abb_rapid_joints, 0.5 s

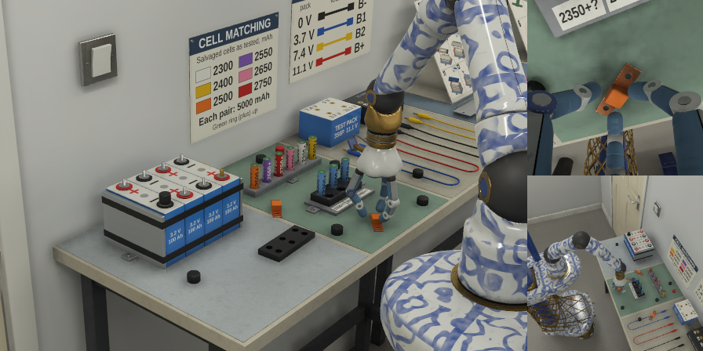R joints 46 39 14 108 -16 34 121, 425 -254 28, 0 0 -100, -79 -61 0, 33, tips 0 -25 146, 21 12 146, -21 12 146. Torso joints 580. Base. Camera -322 1180 853, 53 -73 -43, -81 -59 2
MoveAbsJ [46.0,39.4,14.1,108.5,-16.1,34.2,120.5], vmax, fine, tool0;
g_MoveTo 32.6;
Set_thumb [0.0,-24.7,146.2];
Set_index [20.9,11.9,146.2];
Set_middle [-20.9,12.0,146.2];
Set_torso [580.0];
Set_base [0.0,0.0,0.0];

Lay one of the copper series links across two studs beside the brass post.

MoveAbsJ [45.3,40.7,13.4,108.5,-16.4,32.7,120.9], vmax, fine, tool0;
g_MoveTo 17.5;
Set_thumb [0.0,-15.3,146.6];
Set_index [13.3,7.3,146.4];
Set_middle [-13.4,7.4,146.4];
